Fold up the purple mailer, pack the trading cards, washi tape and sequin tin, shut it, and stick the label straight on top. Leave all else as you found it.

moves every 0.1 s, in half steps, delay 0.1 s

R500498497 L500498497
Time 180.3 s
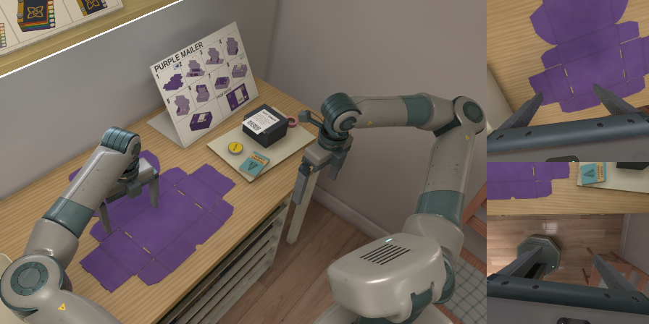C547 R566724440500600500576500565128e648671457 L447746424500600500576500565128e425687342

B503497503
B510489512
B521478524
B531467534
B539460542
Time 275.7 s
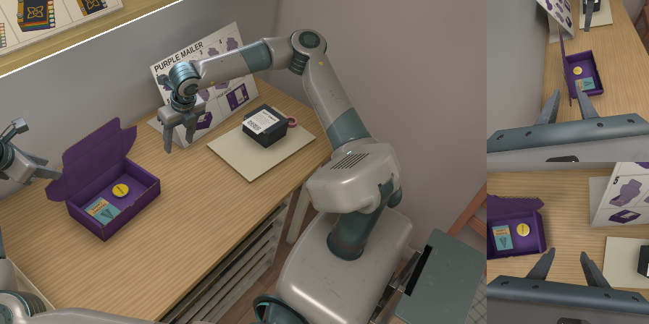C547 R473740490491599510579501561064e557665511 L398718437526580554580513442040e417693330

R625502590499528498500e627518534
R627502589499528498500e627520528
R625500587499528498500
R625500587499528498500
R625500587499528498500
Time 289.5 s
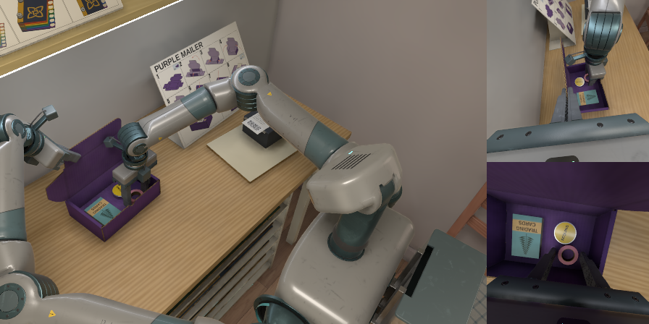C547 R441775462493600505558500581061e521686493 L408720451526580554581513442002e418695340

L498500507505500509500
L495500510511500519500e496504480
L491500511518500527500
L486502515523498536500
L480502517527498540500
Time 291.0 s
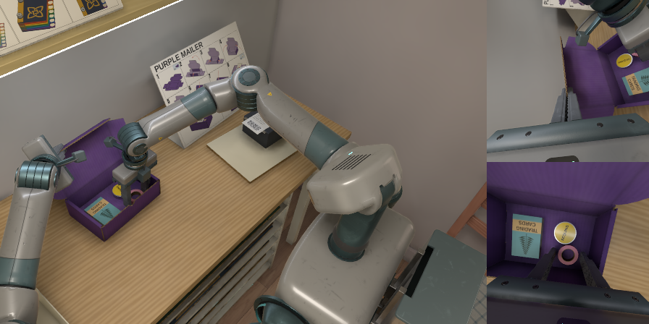C547 R441775463493600505559500581061e521686494 L394724462482549585549580465002e417712323

L480528517527500537500
L489524512524500534500
L498514504
L510502497507500508500
L528488484495500491500
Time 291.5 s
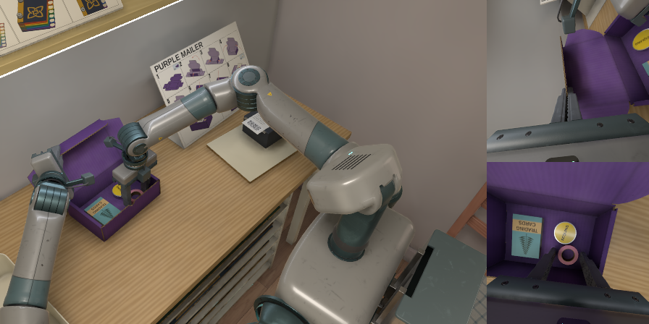C547 R441775463493600505559500581061e521686494 L391727464473532591532592477002e419722320

R503514500 L545476472486500481500
R503502500 L560472462481500472500
R503484500 L567472455478500469500
R506456498 L567478455480500470500
R509424495 L564484458481500472516
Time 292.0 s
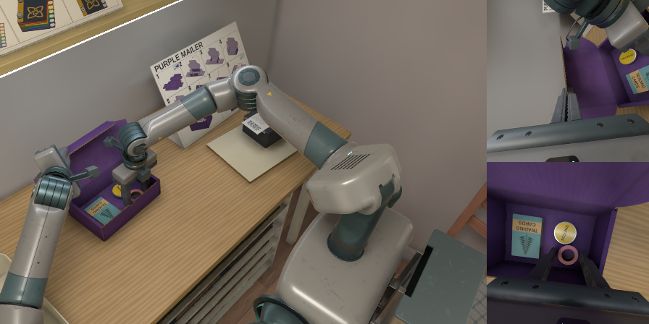C547 R441775463493600505559500581061e521686494 L400723458478544587544584468002e418716317

R515390493 L552490463483500477500
R518374493500504500479 L536492469488500484526
R521376503497516500500 L517488467492500488500
R523388514496530498500e526440506 L500484460495500491510
R525414526493540498500e526452509 L484480445494502490500
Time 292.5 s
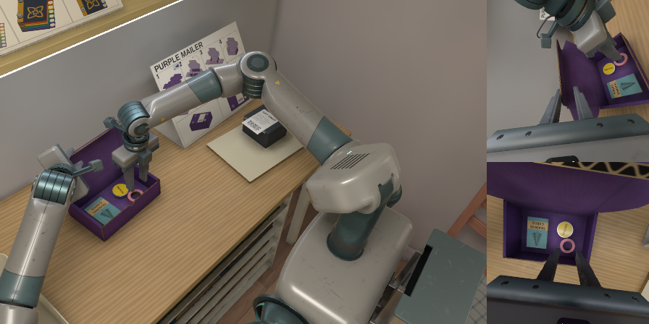C547 R444755462493600505562501579040e524675495 L407721451485554583554575461040e417710315

R523432533493546498500 L474480433490502485500
R523446536492550499500 L463480429485500479500
R521452537492552499500 L461482436481500474500
R523454539492552499500 L461486449478500471500
R521456537490550498500 L467492462477500470500
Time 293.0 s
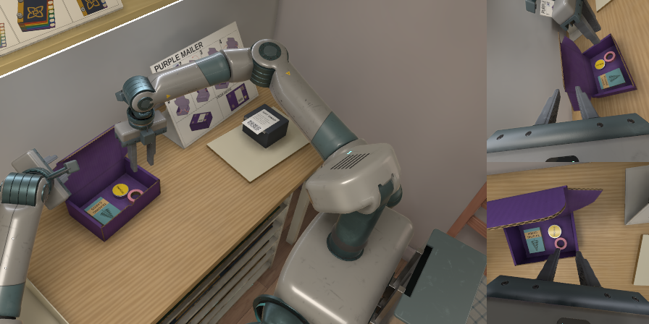C547 R448742468495600502583504556040e530667497 L401717439492562578563564455040e417705307

R521456537490550498500 L471494472477500470500
R521456537493550498500 L473498478475498471500e495464544
R523456539493552498500 L477500483471498475500e496458556
R523456539493552498500e515492508 L480504486469496479500e497454564
R523454539492552499500e526480509 L485504492466496485500
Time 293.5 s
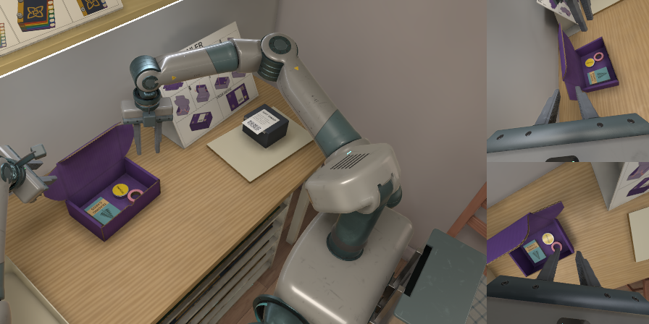C547 R451734476496600498597505525040e536664500 L395717434505575566573543447040e416699312

R521454537492550499500 L486506496464494489500
R518456540492550499500 L489510499462494493500
R513458539492550499500 L490510501461494494500
R501464541492550499500 L491512502461494497500
R487470546493552498500 L491512502459492498500
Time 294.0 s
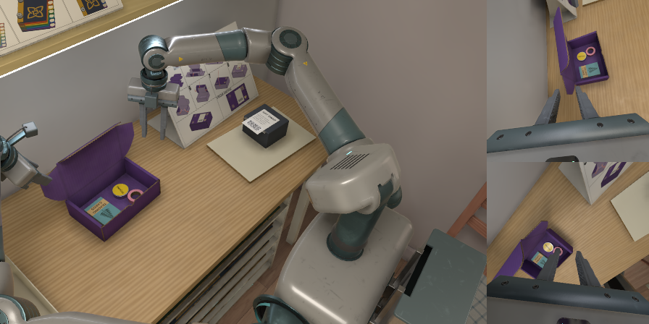C547 R454725484495600493599504487040e542659502 L392719433509589545578522441040e417688329

R467480550493552498500 L494512502460492500500
R446488554493550498500 L494512502460494500500
R431496557492550499500 L494512500463494500500
R423500558492548499500 L494510502466494500500
R431500552494542500500 L496510501472496501500
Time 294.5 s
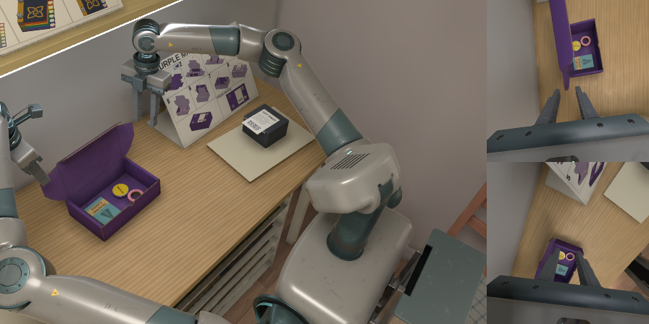C547 R446723493494599490591502458040e537660499 L390722434509597523580507441040e420682343

R445500540497534500500 L498506501477496501500
R466498524498522501500
R484498512
hold
hold
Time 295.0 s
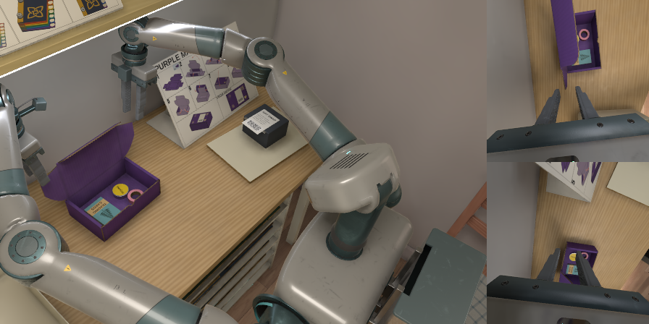C547 R437723500492599488581500442040e527664493 L389723434508599512581500442040e424678354

L502498499
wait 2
R499512498500500497500 L503512500499500498500
R497528497499500496500 L503528503497500497500
R493548495498502494500 L501548507495500494500
R492560497495502494500 L501560510495500494500
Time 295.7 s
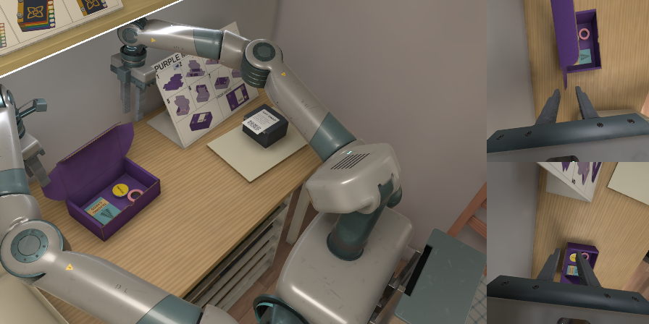C547 R436725500493599488581499442040e526665493 L389725435509599511581499442040e424679355

R492558497495502494500 L501558510495500494500
R495548497 L502548509496500495500
R497530497 L503530503
hold
hold
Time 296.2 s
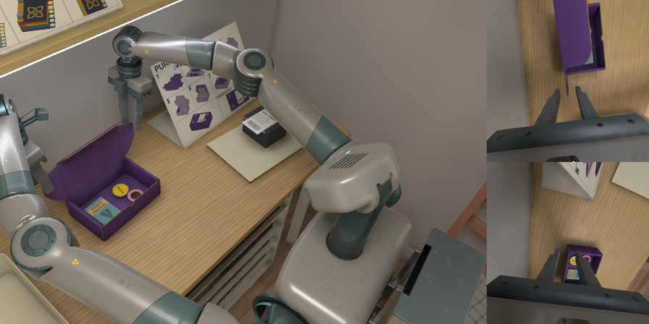C547 R435735500496599485581495441040e521671491 L389735437512599508581494442040e426684360

R503500497500500500476 L504500499500500500476
hold
hold
hold
R503498497500500500484 L503498497500500500484
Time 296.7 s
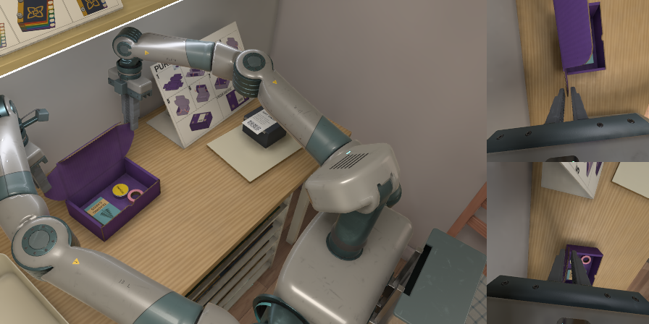C547 R435736500496599485581494441016e521672491 L389736437513599508581494442016e426685360

hold
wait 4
R502498496 L505496496
hold
hold
L505496496
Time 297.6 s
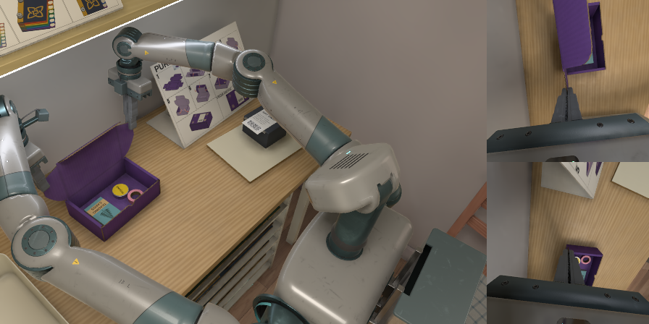C547 R434736500496599485581494441002e521672491 L389736437513599507581494442002e426685360

hold
hold
hold
R506498495502508499500 L507500496500492500500
R511500491502516499500e504492502 L510500494500484500500
R515500487503528500500 L516500491501472502500
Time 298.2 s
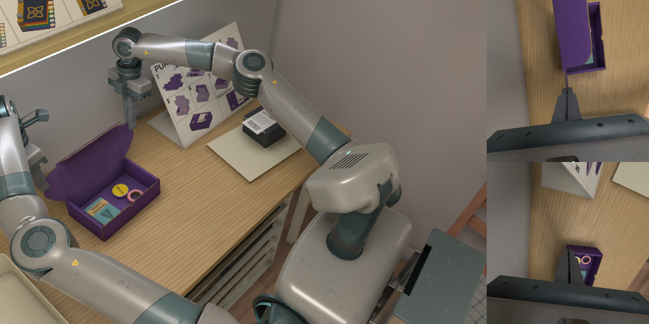C547 R434736499496599485580494441002e521672491 L389735436512599507582494442002e425685360

R518500484503536500500 L521498490501464502500e486504465
R518498482503544500500 L525498489500456503500e486502459
R520498480503548500500 L526498488500450503500
R519500479503552500500 L528498489500448503500
R519500476504552502500 L529498491500448503500
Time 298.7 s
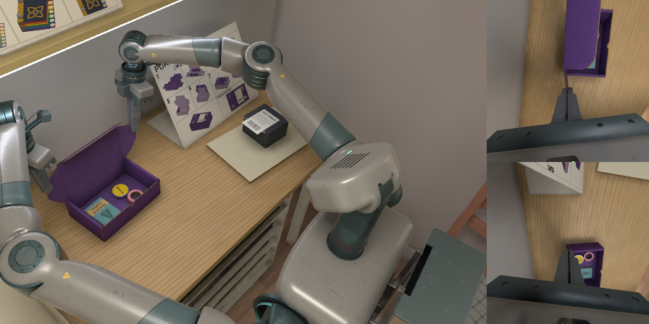C547 R437735497493599489565496424002e527667495 L392736435508599510593496463002e422685352

R518500474504554502500 L530500492503448503500
R516500473504554502500 L530500495503448503500
R515500474503554503500 L531500497503446503500
R513500473503552503500 L531500499503446503500
R511502472503552503500 L531500499504448505500
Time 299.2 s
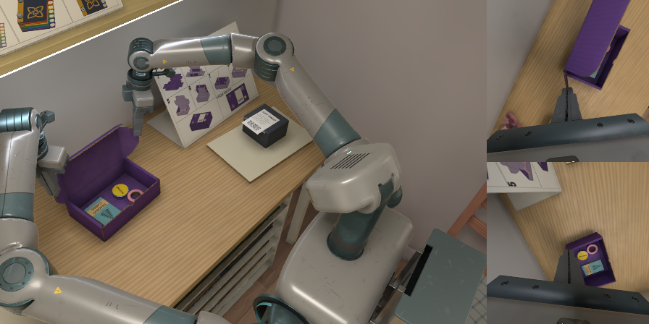C547 R440735493488599495534499406002e534662498 L397736433501599513600499497002e420686344

R511502472503552503500 L533502501504448505500e497500484
R509502471502552506500 L531502502504448505500
R508502469502552506500 L531502505505448503500
R506502471502552506500 L531502505505448503500
R504504470501552507500e493472480 L529502506507448505500
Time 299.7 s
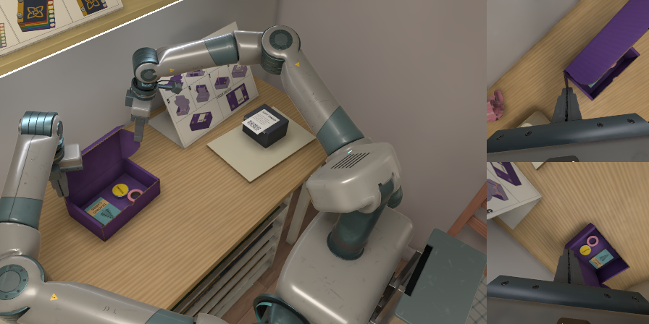C547 R442736487483599502500502400002e537656498 L403736433493599515595502532002e419686341

R504504470501552507500e489472478 L531504508507448505500
R501504470502552509500 L529504509508448503500
R501504470502554509500 L528504511508448503500
R499504472501552510500 L526504512510448505500
R498504473501552510500 L526504512511448504500
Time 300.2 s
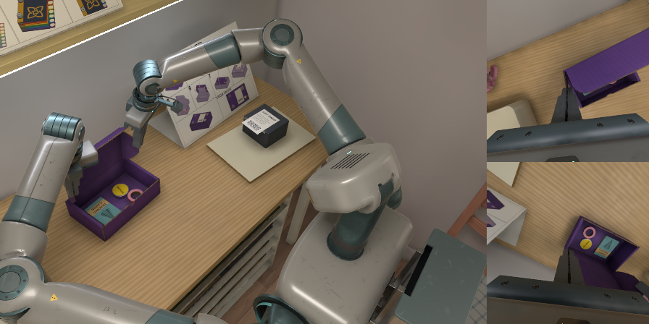C547 R442737482480597510465502406002e536650494 L408737435484598515578502563002e419686341

R498506473500550513500 L526506512512450505500e503500513
R506514476507538520500 L527514503517464514500e498506491
R517522477518522530500e510480494 L529522494522480526500e492516470
R526532478524508537500e520498514 L529530485527492535500
R531536478528502539500e518526530 L530536480530498540500
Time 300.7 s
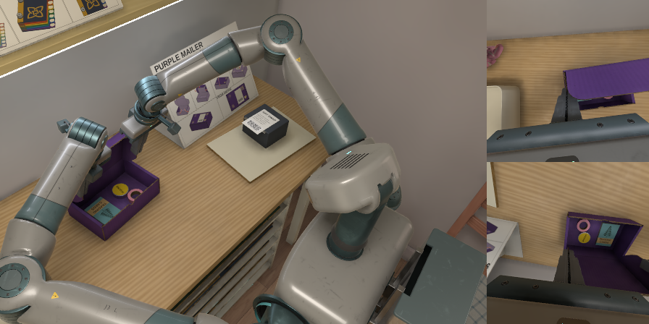C547 R442739478473594520440500420002e536644490 L413739436472594519556500583002e419687340

R530540480530500540500e506542532 L528540481531500542500
R526542481529500543500e491552523 L527542482532500544500
R521542482529500543500e479568521 L523544483532500544500
R518542484528500542500e473594526 L521542485531500542500
R514538485524500537500e468602525 L516538488529500536500
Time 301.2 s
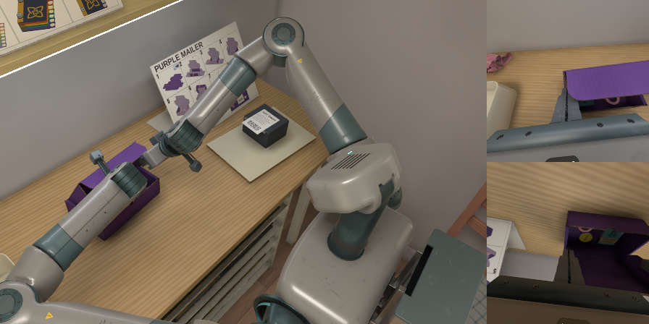C547 R447747474448576538440499420002e537651495 L417746433447577537556499583002e417695332

R511532488520502533500e468592517 L513534491523500530500
R508524493515502524500e471568506 L512524495518500524500
R506516495512500516500e479544500 L509518495513500518500
R505508496506500510500
R503502497
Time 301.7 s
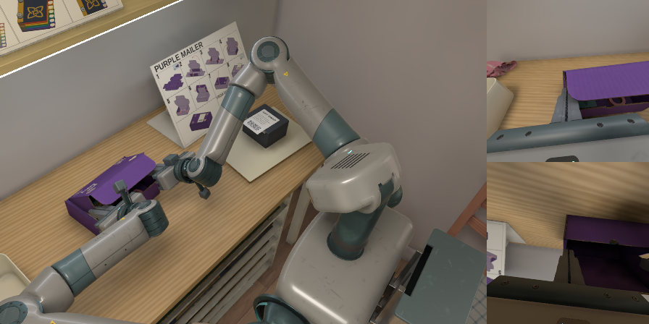C547 R449753472434558548440497420002e532666498 L420753431434558547556498583002e417705330

L504500499
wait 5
R500498500
hold
hold
hold
R503496503502500499515
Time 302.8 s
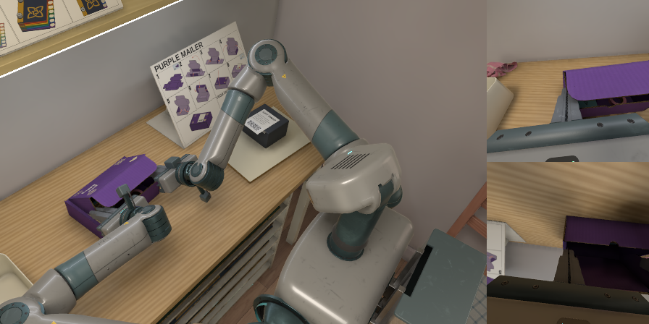C547 R449754472433556548440497420002e532668498 L420753431432556547556498583002e417707330

R505494503502498499500
R517486496
R531476484
R546462471e510476499
R557454464500498500500e516464500
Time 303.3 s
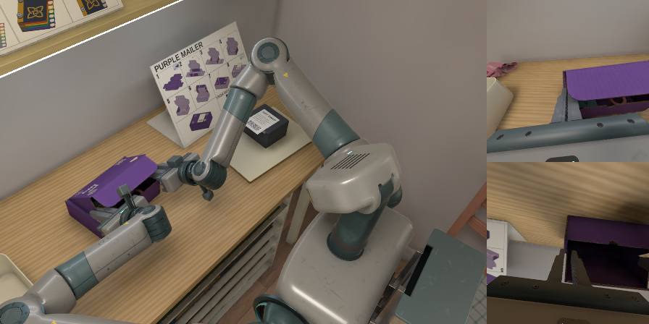C547 R451752471432556548441498419017e533666499 L420753431432556548556498583002e417707330

R561460485499490493500
R559470510500478484513e589468542
R552474529499468477500e626474560
R543470532498462473500e641480563
R527456519496460471500e631476548
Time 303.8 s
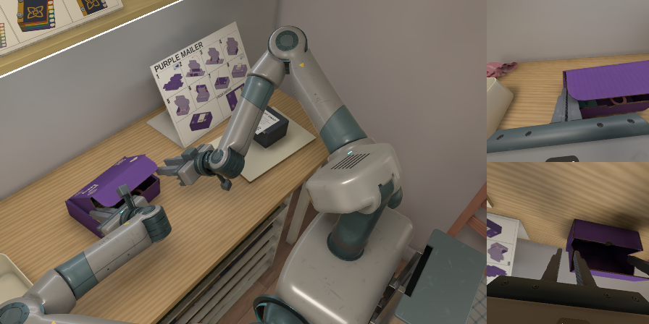C547 R462745471432561541450502414030e544660503 L420753431432556548556498583002e417707330

R511444506496458471500e610468529
R499436496496458471500e584452509
R492438491498456470540e562436492
R487444488498456470540
R480452483498456470540
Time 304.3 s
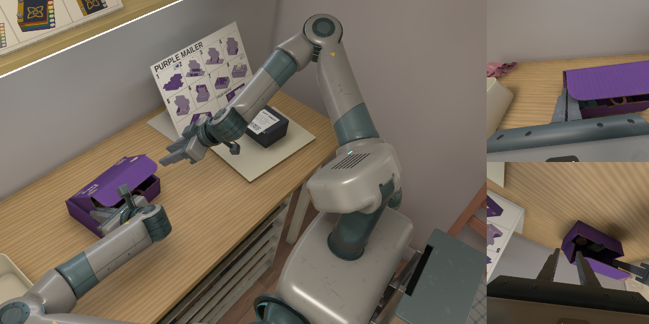C547 R463735472437575521476508403056e564652508 L420753431432556548556498583002e417707330

R473462478496458471540
R468472475496458471540
R462480472496458471518
R460484471498456470500e441494477
R460488469498456470500e431506478
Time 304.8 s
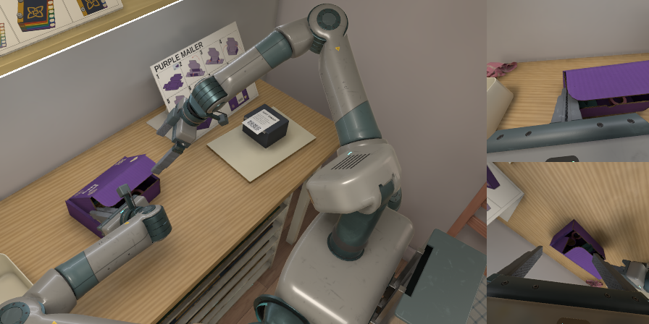C547 R458729469450586504505508400127e564643503 L420753431432556548556498583002e417707330

R460490469498456470500
R461494467496458471500
R462498465496458471500
R464504465496456471500
R463508463498456470500
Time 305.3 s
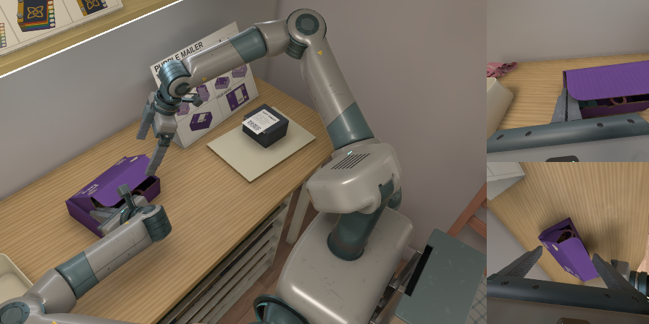C547 R450728463469595491534502406127e550645499 L420753431432556547556498583002e417707330

R464512465498456470500
R463514463498458470500
R465516462496458471500
R466518463496458471500
R466516463498458473500
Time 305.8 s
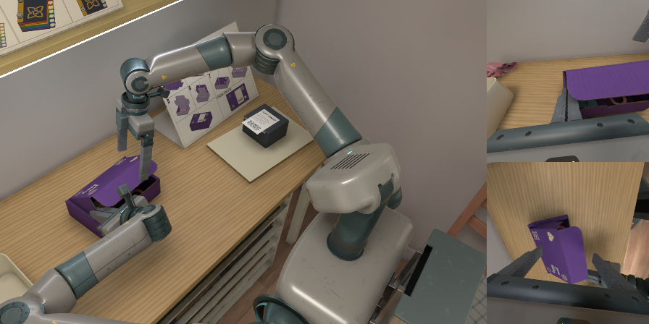C547 R442731457493598483559491420127e531653492 L420753431432556547556498583002e417707331

R466518463499458472500
R470526465499460474500
R475536468499464474500
R485548476499470480500
R491552484498476483500 L503498500503500500515
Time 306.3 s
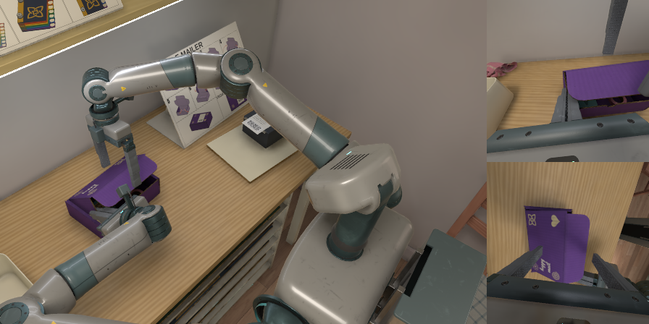C547 R436736451515597482575477438127e512663477 L420753431432556548556498583002e417707331

R498542491499484490500 L502498499
L505496496503498500500
R503510497 L515486487500498500500
L529476478
L539466469
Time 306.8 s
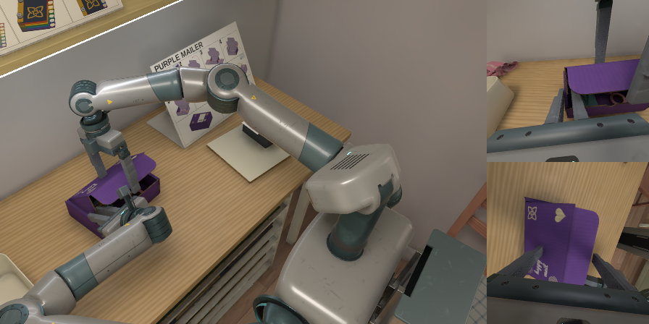C547 R435742449522596484579473445127e504670470 L421753430432556548556497583017e417707330

L542462463
L530468464
L514478467500500500483
L490498477499502496500e494490460
L474514488498506491500
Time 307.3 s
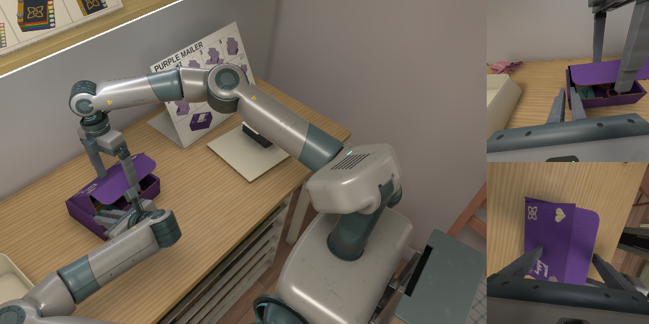C547 R435742449522596484579473445127e504670470 L426747424432556547556497583000e417705329

L464526502496510483500
L466528513493516474500
L470526518491520468500
L474522519493520467500
L479518518494518471500
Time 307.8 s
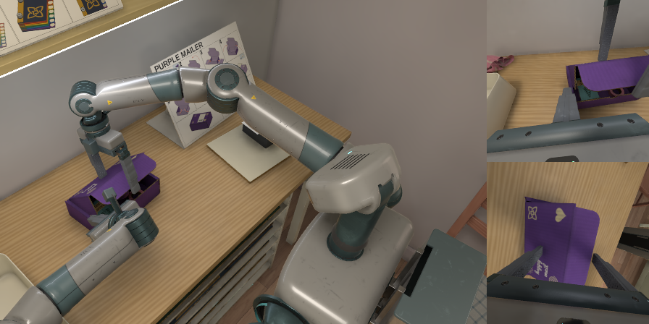C547 R434742449522596484579473445127e504670470 L420752425445567550562493578000e416703318

L483514514496514477500
L491508511498510486500
hold
hold
hold
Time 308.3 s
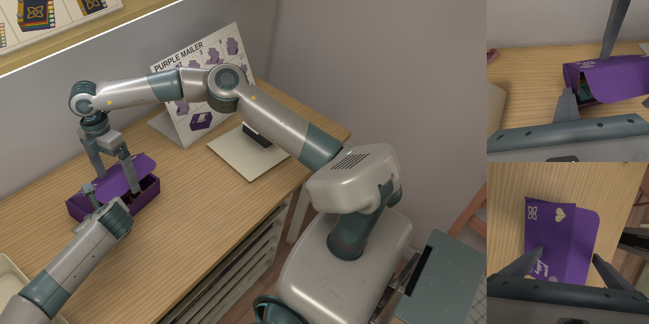C547 R434742449522596484579473445127e504670470 L417755427458574552566486573000e416702312

hold
hold
hold
L504498502
L503498503
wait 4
R506498500497498497500 L508502503500498500500
R506496500495496494500 L512506508e500500518
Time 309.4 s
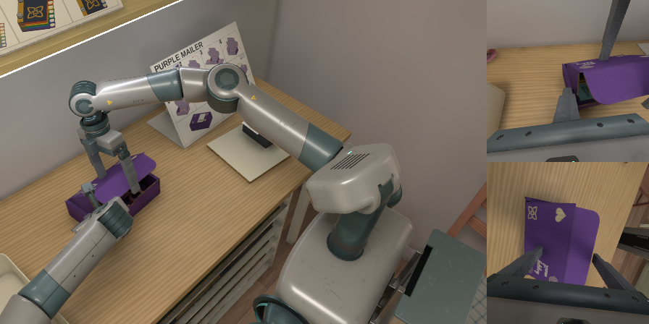C547 R434742449522596484579473445127e504670470 L417755427458574552566486573000e416702313

L514512507
R506498500496498495492 L510518505500498500500
R504500502497500497500 L506524500
R500502503 L503528500
R498508504504500505500 L503528500
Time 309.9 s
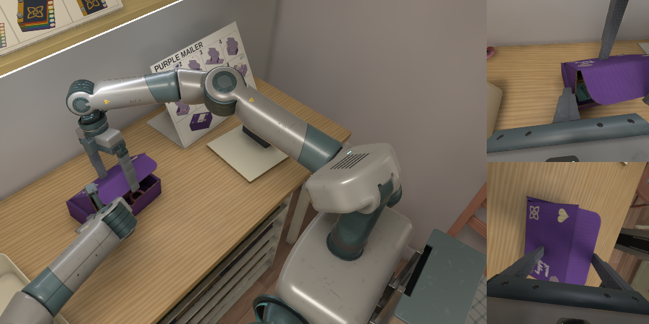C547 R435742449525595483579470446120e503671469 L418757428457574552565486574000e416702315

R498516504508500512500
R495526507513500518500
R494532508513500521500e525480529
R492536509514500522500
R489536509514500522494
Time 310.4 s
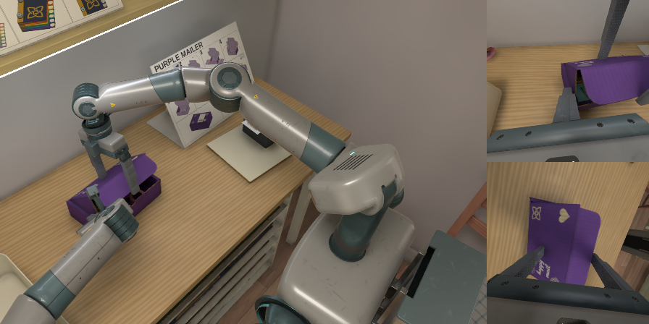C547 R434744450518598488581479445119e505669472 L418757428456572553565485574000e416704314

R488534510515500524500
R489532509517500525486
R489530509517500525500
R491528508517500523490
R486522512515500521490
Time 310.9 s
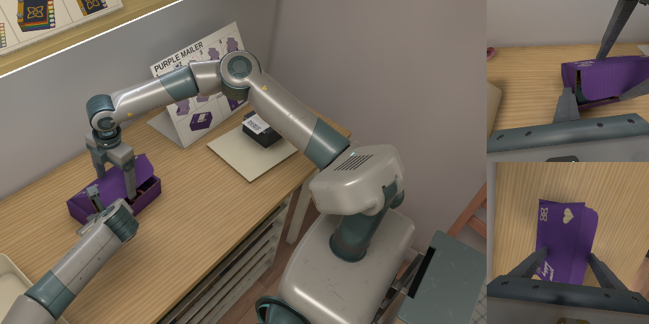C547 R431749452497600501583503444099e512662477 L418757428456572553565485574000e416704314

R488520510514500519490
R485516513514500519490
R486514512514500519490
R488510510510500515490
R495508507504500507493
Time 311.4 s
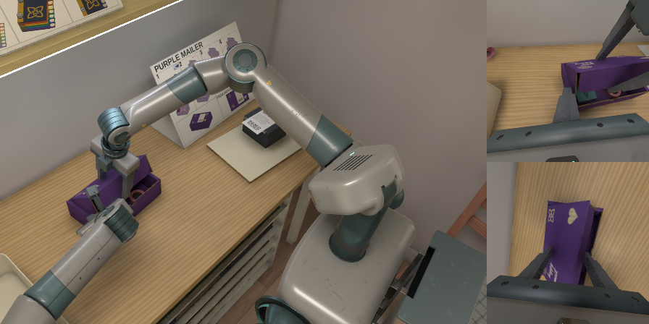C547 R429752453483598511581520445079e514659478 L418757428456572553565485574000e416704314

hold
hold
hold
R507510499499502498500
R512514495499504496500
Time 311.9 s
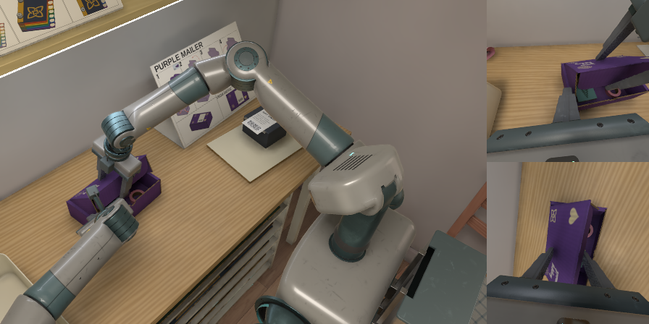C547 R428752454479597513580525445073e514658478 L418757428456572553565485574000e416704314

R516518494495504491500
R519518491491504484503
R521520490487502479500 L502528499
R519520491485502476500
R519524491486500478500
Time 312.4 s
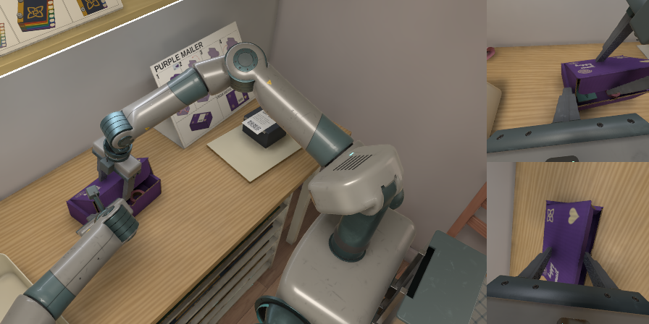C547 R429753453483598511580520444081e514659478 L418757428456572553566485574000e416704314

R521526490487500479506
R519524491487500482500
R518522490486500481507
R518522490486500481500
R516518491488500484509
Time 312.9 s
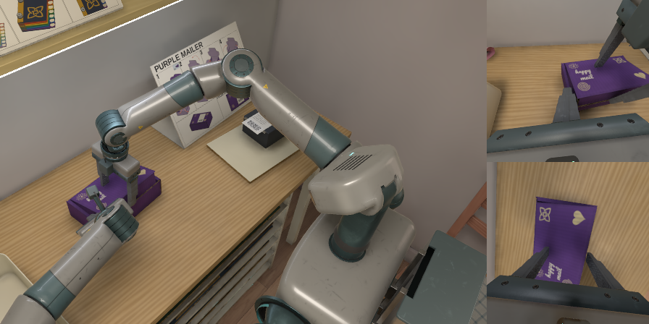C547 R432756451494600504582507443095e512664479 L418757428456572553566485574000e416704314

R515518493492500488500
R510516497495502491500
R509516498
R509514498e491508492
R507512499
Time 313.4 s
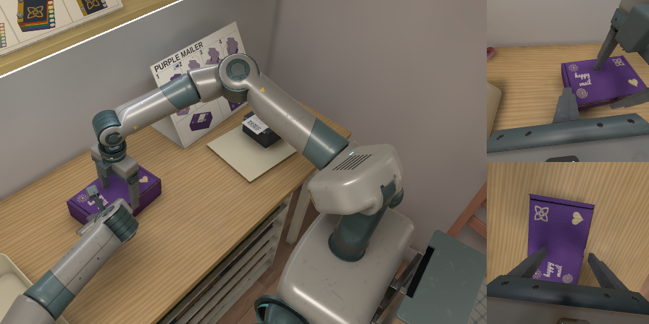C547 R433758450499600500582501442105e511667478 L418757428456572554566485574000e416704314

hold
hold
hold
R513482500498504494500
R523454502499510493460
R539420511503518492460
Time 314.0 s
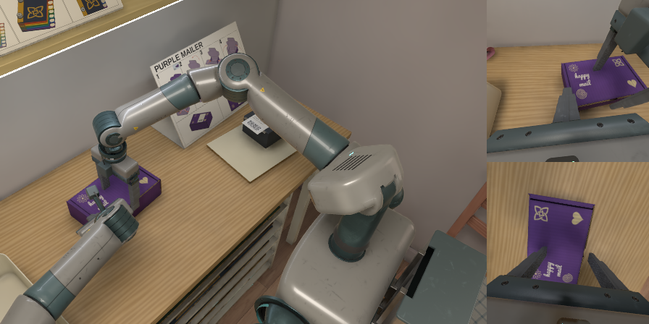C547 R434759450499600500582501442104e511666478 L418757428456572554566485574000e416704314

R553400525508528493460
R572418546512538492476
R586450566515544493500
R595478582518548493500e561448534
R600492588518550493500e563454536
